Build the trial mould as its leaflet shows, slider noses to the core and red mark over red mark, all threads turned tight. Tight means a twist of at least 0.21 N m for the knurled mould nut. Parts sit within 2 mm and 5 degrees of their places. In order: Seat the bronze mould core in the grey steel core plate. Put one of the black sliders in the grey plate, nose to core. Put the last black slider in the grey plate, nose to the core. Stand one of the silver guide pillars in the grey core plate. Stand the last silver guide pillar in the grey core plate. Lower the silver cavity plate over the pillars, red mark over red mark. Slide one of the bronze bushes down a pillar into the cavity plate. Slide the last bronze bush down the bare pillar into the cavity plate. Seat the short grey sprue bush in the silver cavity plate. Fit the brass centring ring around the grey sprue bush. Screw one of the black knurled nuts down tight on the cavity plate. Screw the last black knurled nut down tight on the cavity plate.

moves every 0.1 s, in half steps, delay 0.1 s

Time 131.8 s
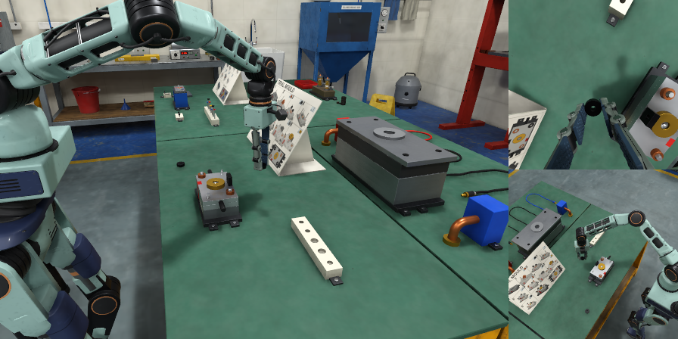C526 R502609488502600500456501410029e449505427

R419492504498424501500
R422494504500428500500
R425498505501440502500
R427502505501458502500
R442508503498476501500
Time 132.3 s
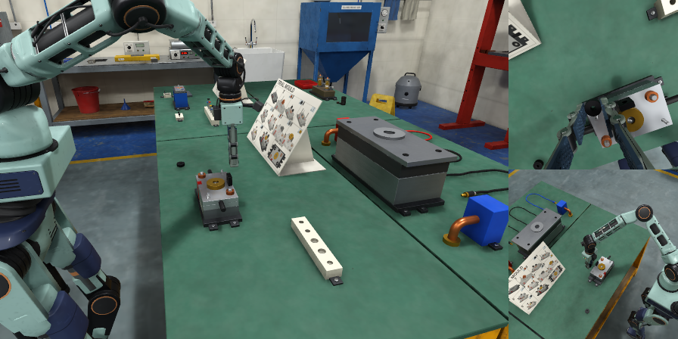C526 R480607490502600501518501402029e445497419

R464510502498490501500
R483510502
hold
hold
hold
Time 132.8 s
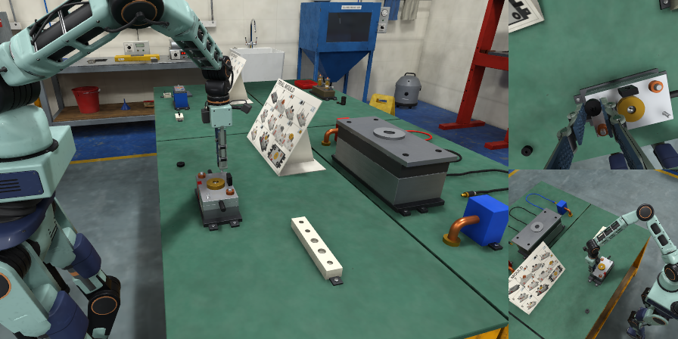C526 R473609490501600501525500403029e444496419

R499502498
R497506497498502501500
R497510497497502503500
R499510498
R499510498498500501500
R499510498
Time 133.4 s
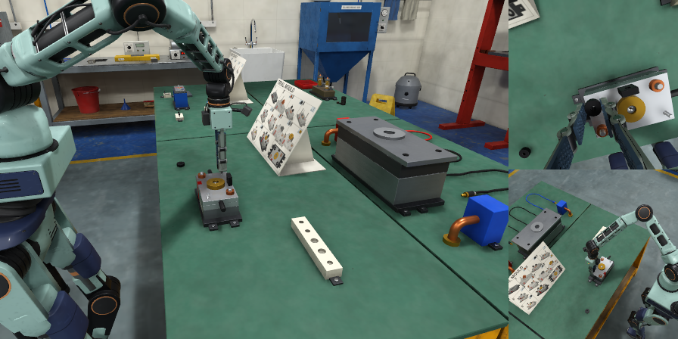C526 R473611490500600499524499403029e445497420

R499512498
R500512500e506512500
R500512500e506512500
R500510500e504508502
R498506501
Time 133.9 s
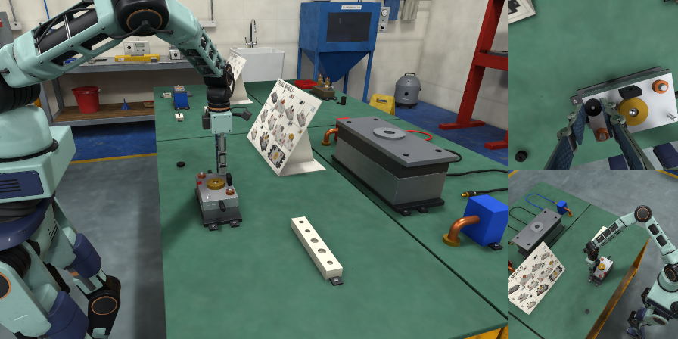C526 R472614490499600499524499403029e446499420

hold
hold
R500504500500516500500
R500500500500536500500
R500500500498570501500
R500500500500600503500e491480521
